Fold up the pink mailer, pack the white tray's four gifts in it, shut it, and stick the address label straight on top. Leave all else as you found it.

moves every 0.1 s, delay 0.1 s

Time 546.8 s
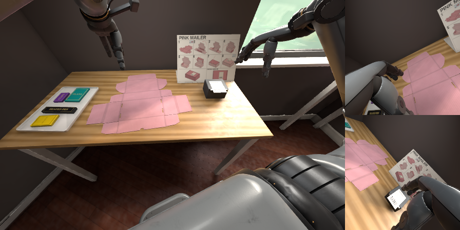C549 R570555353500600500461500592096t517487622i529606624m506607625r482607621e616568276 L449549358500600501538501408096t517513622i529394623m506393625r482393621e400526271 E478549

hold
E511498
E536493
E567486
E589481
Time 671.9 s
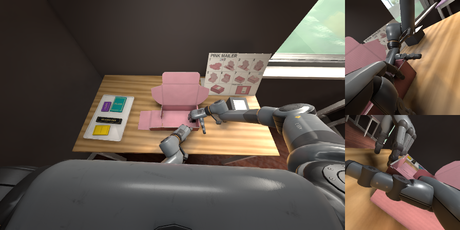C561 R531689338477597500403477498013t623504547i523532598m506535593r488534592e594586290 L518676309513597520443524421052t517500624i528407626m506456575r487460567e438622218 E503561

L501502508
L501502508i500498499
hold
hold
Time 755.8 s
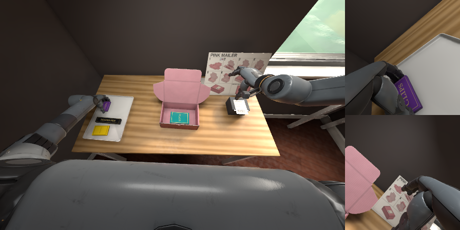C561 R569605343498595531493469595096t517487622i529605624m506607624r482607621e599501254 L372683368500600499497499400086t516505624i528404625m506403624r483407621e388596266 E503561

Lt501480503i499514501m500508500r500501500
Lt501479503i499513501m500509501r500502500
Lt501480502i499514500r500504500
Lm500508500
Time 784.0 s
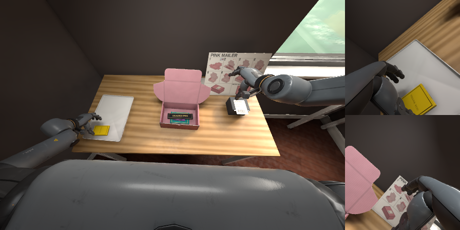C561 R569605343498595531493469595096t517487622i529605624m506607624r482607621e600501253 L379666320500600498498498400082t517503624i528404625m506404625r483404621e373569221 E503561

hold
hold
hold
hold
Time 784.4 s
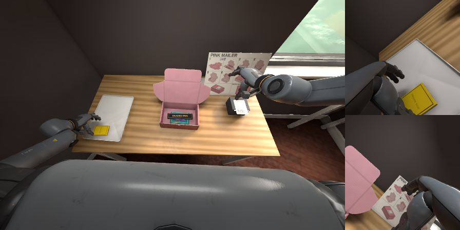C561 R569605343498595531493469595096t517487622i529605624m506607624r482607621e599501253 L378666320500600498499498400082t517503624i528404625m506404625r483404621e372569221 E503561

L500501499
hold
hold
hold
hold
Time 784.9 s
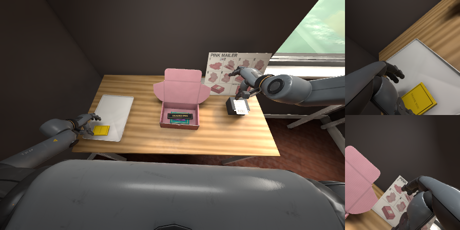C561 R569605343498595531493469595096t517487622i529605624m506607624r482607621e599501253 L378667320500600498499498400082t517503624i528404625m506404625r483404621e373569221 E503561

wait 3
L499516502500499500500
L498532504500498500500
L499533505500498500500
L499526504
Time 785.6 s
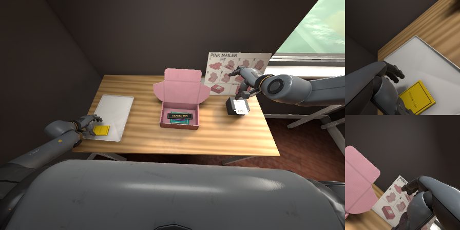C561 R569605343498595531493469595096t517487622i529605624m506607624r482607621e599501253 L378671320500600498500498400082t517503624i528404625m506404625r483404621e374575222 E503561

L500521502
L501517501
L501510500
hold
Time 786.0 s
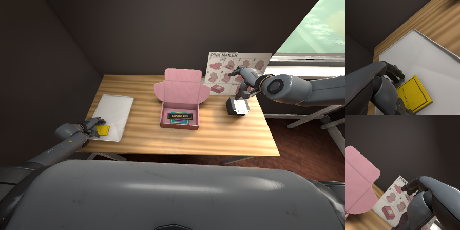C561 R569605343498595531493469595096t517487622i529605624m506607624r482607621e600501253 L378683322500600498501498400082t517503624i528404625m506404625r483404621e377584224 E503561

hold
L500501500
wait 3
Lt500497500i500503500m500502500r500502500
Lt500492500i499508500m500508500r501508500
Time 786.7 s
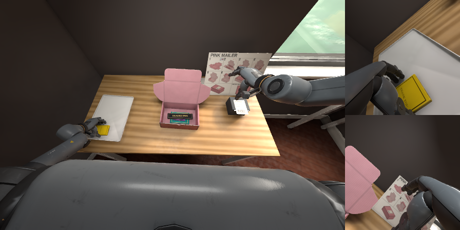C561 R569605343498595531493469595096t517487622i529605624m506607624r482607621e599501253 L378684322500600499501499400082t517503624i528404625m506404625r483404621e378585224 E503561

Lt500494500i500502500m500503500r501507500
Lt500494500i500503500m500503500r501506500
Lt500487500i499508500m500505500r500505500
Lt501479499i499513500m500508500
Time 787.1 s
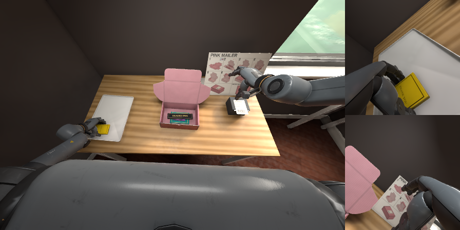C561 R569605343498595531493469595096t517487622i529605624m506607624r482607621e599501253 L378684322500600499501499400071t517496624i528409625m506408624r484411621e378585224 E503561

Lt501479499i499512500
L500501500t501478499i499514500m500507500
Lt501478498r500504500
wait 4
L500498499
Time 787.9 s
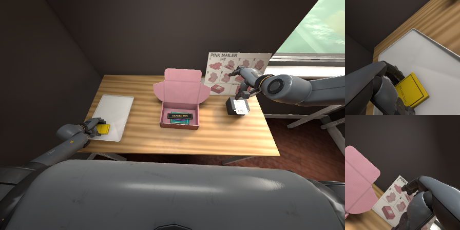C561 R569605343498595531493469595096t517487622i529605624m506607624r482607621e599501253 L378684322500600499501499400065t517493624i527412625m506411624r484412621e378585224 E503561

L500493500
L499484501
L502477501
L521472502
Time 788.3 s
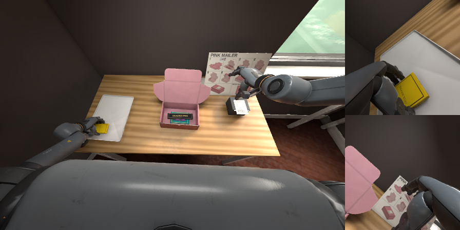C561 R569605343498595531493469595096t517487622i529605624m506607624r482607621e600501253 L378679322500600498501498400065t517493624i527412625m506412625r484412621e377582224 E503561

L544469505500501500500
L557472507
L560476508500501500500
L561480508
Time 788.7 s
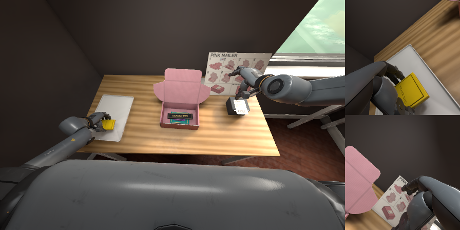C561 R569605343498595531493469595096t517487622i529605624m506607624r482607621e599501253 L396667324500600498500498400065t516493624i527412625m506412625r484412621e377582220 E503561

L562482509500502500500e509521510
L563485509e510524516
L563487509
L563488509500501499500
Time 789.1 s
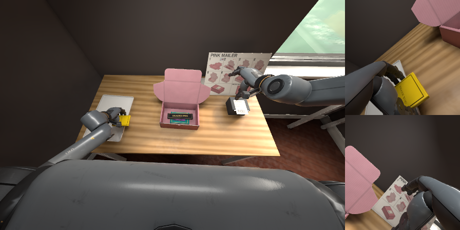C561 R569605343498595531493469595096t517487622i529605624m506607624r482607621e600501253 L423660327500600498499498400065t516493624i527412625m506412625r484412621e382591223 E503561

L564489509500502499500
L564491509
L564493509
L564494510500502499500
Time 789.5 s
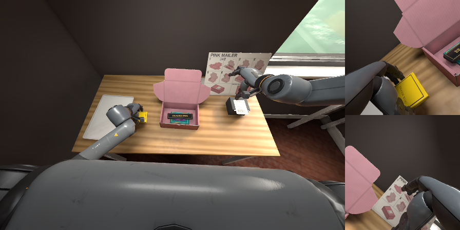C561 R569605343498595531493469595096t517487622i529605624m506607624r482607621e599501253 L450656331500600498497498400065t516493624i527412625m506412625r484412621e392606234 E503561

L564495510e536524537
L564497511e539520537
L564498511500501500500t503478498
L564500512500502500500
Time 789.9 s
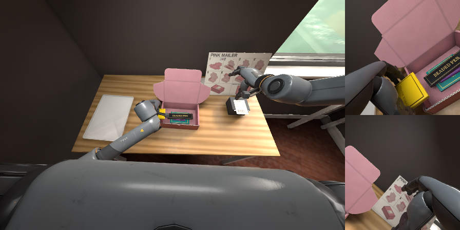C561 R569605343498595531493469595096t517487622i529605624m506607624r482607621e599501253 L478654336500600498496498400065t516493624i527412625m506412625r484412621e407617249 E503561

L563504513
L562509515500502499500
L557513515500502499500e542499528
L536510510
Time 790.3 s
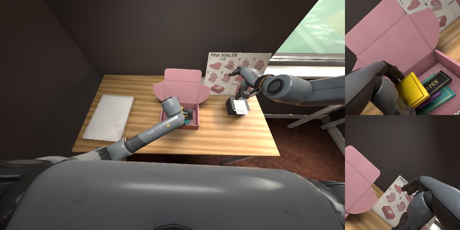C561 R569605343498595531493469595096t517487622i529605624m506607624r482607621e599501253 L505657342500600498493498400065t518493624i527412625m506412625r484412621e428621263 E503561

L512504504
L500501500
Lt500478498
hold
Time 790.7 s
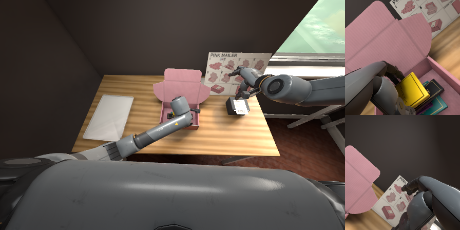C561 R569605343498595531493469595096t517487622i529605624m506607624r482607621e599501253 L511659343500600498492498400065t518493624i527412625m506412625r484412621e435620267 E503561

hold
L500500501
L499500501
hold
